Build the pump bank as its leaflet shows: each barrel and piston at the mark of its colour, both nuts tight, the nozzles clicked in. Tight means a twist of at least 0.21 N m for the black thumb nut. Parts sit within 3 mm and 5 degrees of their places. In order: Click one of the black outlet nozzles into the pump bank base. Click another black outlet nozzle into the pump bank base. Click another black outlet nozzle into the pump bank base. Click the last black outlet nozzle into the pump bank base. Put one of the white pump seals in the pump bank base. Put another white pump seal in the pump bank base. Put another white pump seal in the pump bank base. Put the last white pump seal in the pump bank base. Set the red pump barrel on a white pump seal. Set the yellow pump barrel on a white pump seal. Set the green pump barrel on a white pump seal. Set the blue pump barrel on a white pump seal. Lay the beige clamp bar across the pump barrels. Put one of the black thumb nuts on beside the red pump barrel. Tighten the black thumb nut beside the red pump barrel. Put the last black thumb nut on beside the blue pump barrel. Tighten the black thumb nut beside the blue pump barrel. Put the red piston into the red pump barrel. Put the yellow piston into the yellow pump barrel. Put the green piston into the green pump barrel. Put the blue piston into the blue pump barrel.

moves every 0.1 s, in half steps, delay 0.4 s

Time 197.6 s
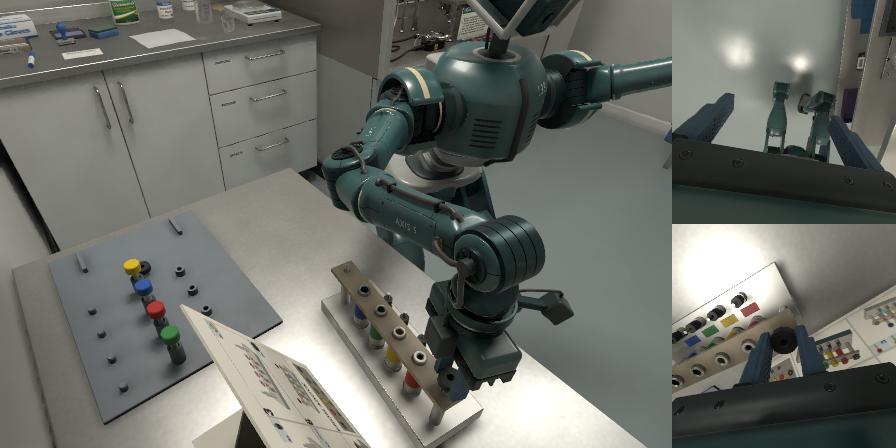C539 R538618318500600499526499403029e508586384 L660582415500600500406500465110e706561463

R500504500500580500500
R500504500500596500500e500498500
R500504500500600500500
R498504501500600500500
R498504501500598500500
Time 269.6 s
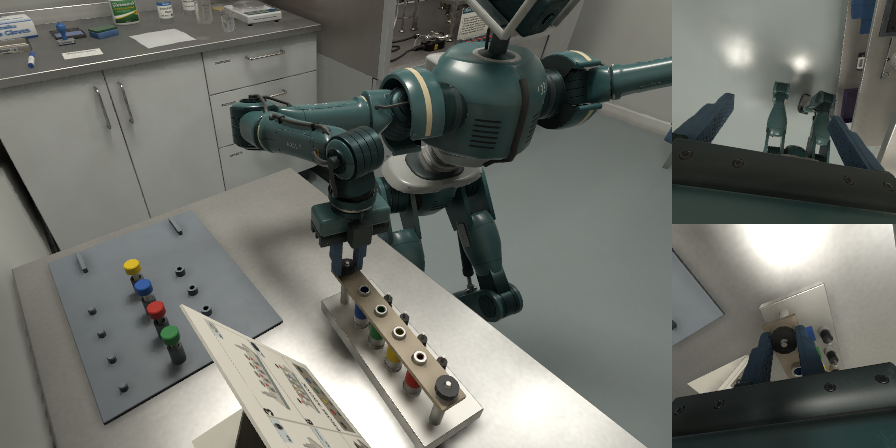C539 R507623371500600500593500536027e464587430 L660582415500600500406500465110e706560463

R497500499498608501500
R497500499498608501500e499504498
R497500499498608501500
R498500501499608503500
R498500501499608503500
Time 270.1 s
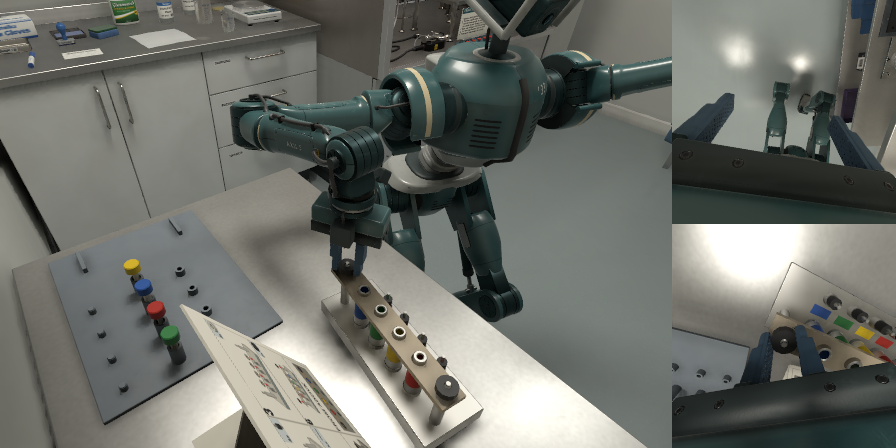C539 R508623371501600500588499453027e464586430 L660582415500600500406500465110e706560463

R498500501499608503500
R496500502499608503500
R496500502499608503500
R496500502499608503500
R496500502499606503500
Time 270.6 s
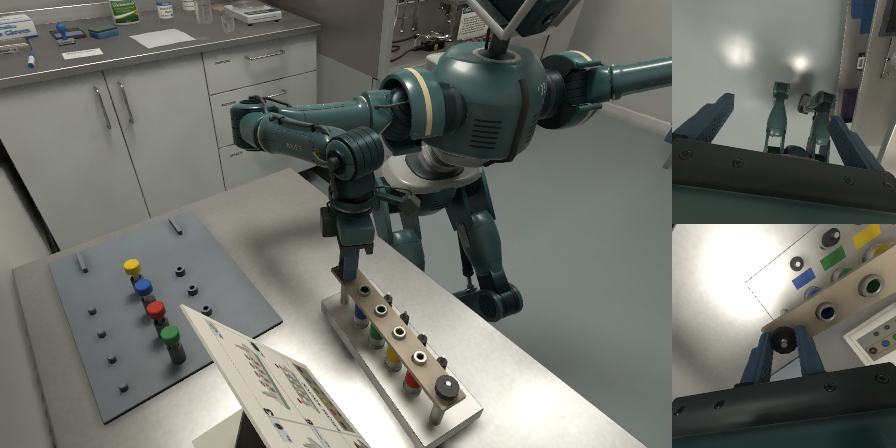C539 R508623371501600500505500400027e464587429 L660582415500600500406500465110e706560463

R497500503499608503500
R497500503499608503500
R497500503499608503500
R499500503499608503500
R499500503499608503500
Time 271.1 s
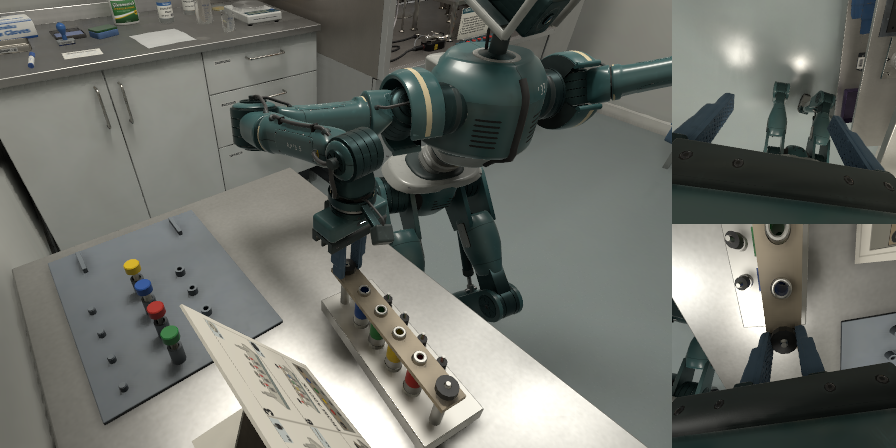C539 R508623370501600500417501444027e464587429 L660582415500600500406500465110e706560463

R499500503501608502500
R499500503501606502500
R499500503501608502500
R499500503501608502500e499506498
R501500502501584502500
